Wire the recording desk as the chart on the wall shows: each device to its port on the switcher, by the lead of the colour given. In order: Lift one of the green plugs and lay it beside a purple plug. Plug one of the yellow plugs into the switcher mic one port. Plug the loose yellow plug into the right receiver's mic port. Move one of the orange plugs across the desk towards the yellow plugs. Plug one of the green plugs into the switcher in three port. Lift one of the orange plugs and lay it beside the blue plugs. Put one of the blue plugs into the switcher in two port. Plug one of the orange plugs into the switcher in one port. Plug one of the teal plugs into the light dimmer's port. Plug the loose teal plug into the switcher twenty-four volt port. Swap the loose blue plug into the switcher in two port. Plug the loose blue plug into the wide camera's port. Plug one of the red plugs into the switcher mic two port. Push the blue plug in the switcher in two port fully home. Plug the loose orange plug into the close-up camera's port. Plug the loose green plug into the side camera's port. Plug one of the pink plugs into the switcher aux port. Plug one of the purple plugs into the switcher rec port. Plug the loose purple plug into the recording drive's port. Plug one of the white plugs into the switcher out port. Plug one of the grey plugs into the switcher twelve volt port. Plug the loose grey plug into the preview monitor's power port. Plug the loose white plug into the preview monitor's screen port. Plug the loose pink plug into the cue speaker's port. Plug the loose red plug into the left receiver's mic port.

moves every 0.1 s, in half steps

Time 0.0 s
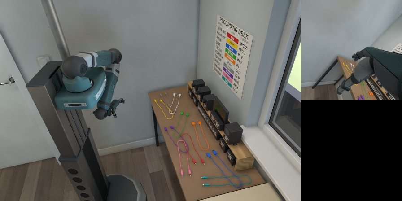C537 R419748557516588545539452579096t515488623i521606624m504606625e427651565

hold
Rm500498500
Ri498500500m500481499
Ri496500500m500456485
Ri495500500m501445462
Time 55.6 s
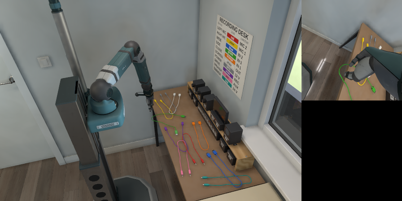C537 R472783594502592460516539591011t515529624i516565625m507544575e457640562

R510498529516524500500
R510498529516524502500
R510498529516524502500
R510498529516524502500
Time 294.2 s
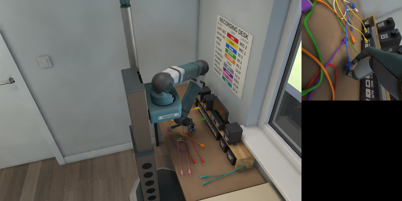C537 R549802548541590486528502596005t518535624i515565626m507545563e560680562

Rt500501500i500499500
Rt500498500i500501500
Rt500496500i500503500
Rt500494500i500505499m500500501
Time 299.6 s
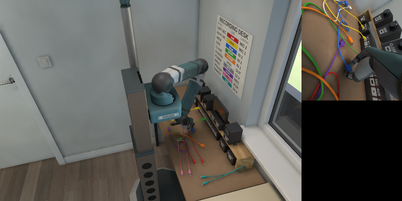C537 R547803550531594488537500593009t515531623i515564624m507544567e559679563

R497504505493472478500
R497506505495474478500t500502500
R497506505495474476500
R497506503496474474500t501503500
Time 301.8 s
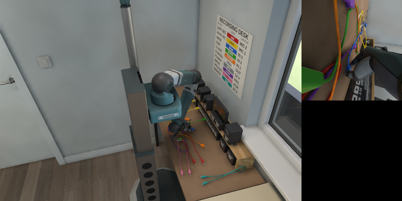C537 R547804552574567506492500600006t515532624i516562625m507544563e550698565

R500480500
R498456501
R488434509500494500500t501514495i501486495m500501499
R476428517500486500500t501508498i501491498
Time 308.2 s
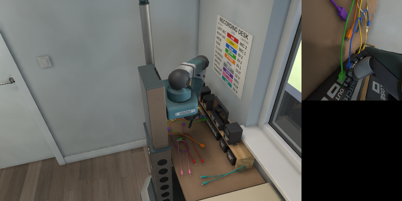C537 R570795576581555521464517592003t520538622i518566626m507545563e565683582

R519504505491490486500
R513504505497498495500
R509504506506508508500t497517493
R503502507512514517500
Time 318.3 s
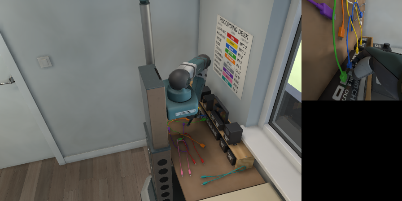C537 R571795576572568515478502597002t519539622i515567626m506545563e567681581

hold
R509500498
R507500497
R509502496496494491500t502521490i505470488
R513502497490488481500
R515504495487484476500
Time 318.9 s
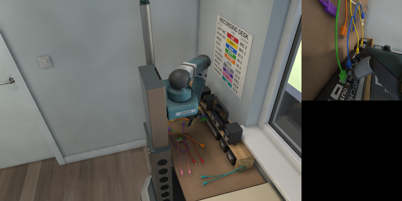C537 R572795576576563517474507596002t523540622i521568627m506545563e567681581

R515508497483484475500
R517510498483482475500t494518492i498466486
R519510498483484475500
R520510501490490483500
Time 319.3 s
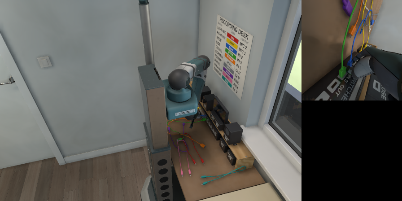C537 R572795576583552521464522590000t523544620i517571627m506545563e567683580

R522504503497500493500
R518502504507510506500
R514500503514518518500
R510498502517522523500
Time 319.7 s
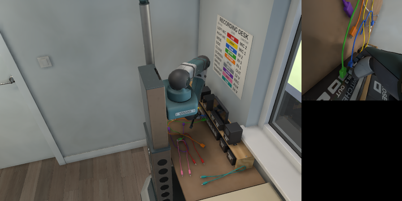C537 R572795576581556519465519592000t521543621i514570626m506545563e567682581

R505498503519522523500
R508498502517522523500
R510498500514520520500i506467487
R510498500510514511500
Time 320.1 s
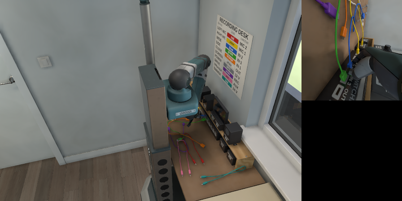C537 R571795576573567515476504597002t519540622i515568626m506545563e567681581

Rt501520491i506468488
hold
hold
hold
Rt501511496i503484496
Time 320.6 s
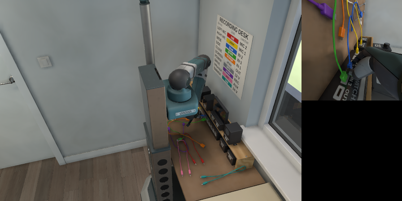C537 R571795576572568515478502598002t518539622i514568626m506545563e567681581

Rt500500499i500499500
R508496500t500499500i500501500
R504488499
R498478491t500498500i499501499
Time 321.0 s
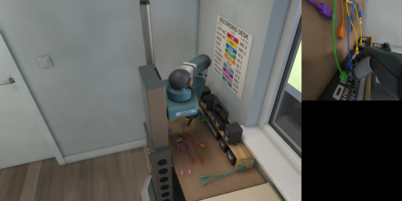C537 R571794576572568515478501598005t519538622i515570626m506545563e567681581

R491466477t500497500i499502499
R488470473
R493484484t499494501i500499500m500499504
R499496496500500500500t498493502i501497500m500500506
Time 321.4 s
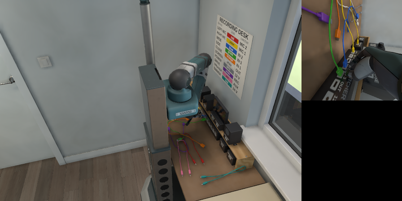C537 R569789572572567515479501598008t518535622i514571625m506545564e568679581

Rt497493502i500496500m500500506
Rm500500502
Ri500498500m500500502
Rt499498500m500500502
hold
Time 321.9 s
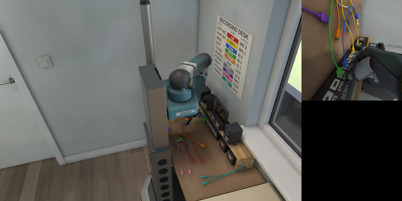C537 R569789572572567515479501598014t515527624i515568626m506544570e568678581

Ri500499500m500500502
Rm500500502
Rm500500502
R490500498500498500500t500498500i500502500m500500502
R473500494500492500500m500500502
R457500490500488500500t500498500
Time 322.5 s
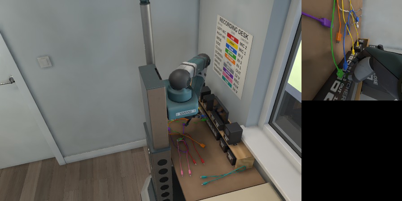C537 R566789571572567517475501597017t515525624i515569626m506544574e566680581

R450500486500486500500
R454500487500486500500
R463500491500488500500
R477500494500492500500
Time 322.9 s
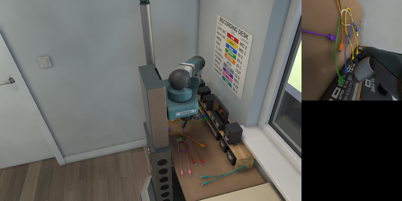C537 R557789569570567524467501594017t515524624i515570626m506544574e559684585

hold
hold
hold
B496500500
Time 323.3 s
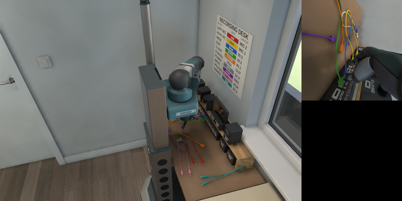C537 R556789569570567524466501594017t515524624i515570626m506544574e557685585

B483500500
R498500500 B468500500
B460500500
B463500500
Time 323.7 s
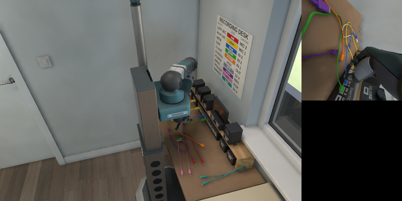C537 R543789566570567525466501594017t515524624i515570626m506544574e547685583

B475500499
hold
hold
hold
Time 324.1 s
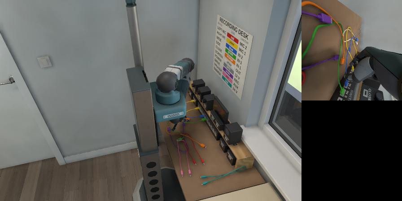C537 R540789565570568524466501594017t515524624i515570626m506544574e541685581

hold
hold
R503496507500506510500
R507494516499514520500
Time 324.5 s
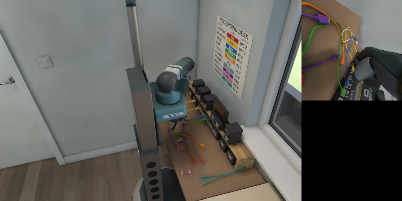C537 R540789566567571522469500595017t515524624i515570626m506544574e541684581

R507492522500518527500
R505492524499520531500
R507490524499522531500
R507490524499524531500
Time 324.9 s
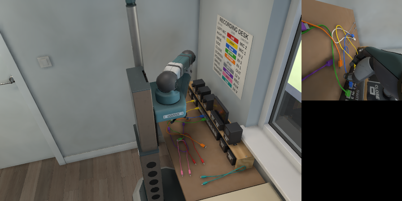C537 R541788571553584512485495599017t515524624i515570626m506544574e542672582

R506492526499524529500
R506492526499524529500
R507492524499524529500
R507492524498526528500
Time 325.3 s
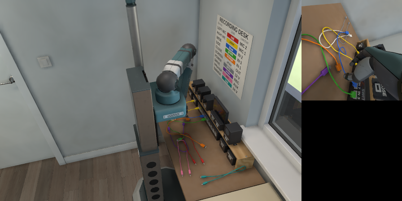C537 R541786576536593504504494600017t515524624i515570626m506544574e543661582

R507492524498526526500
R507494524498526526500
R507504522498526524500
R507514522499524522500
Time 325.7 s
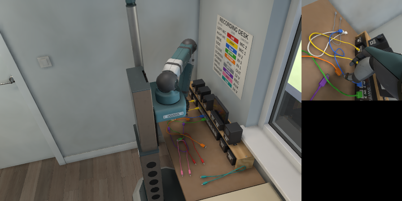C537 R542787580518598497523498597017t515524624i515570626m506544574e543652581

R505526514499516514500
R501532504499506506500
R500524500
R500508500
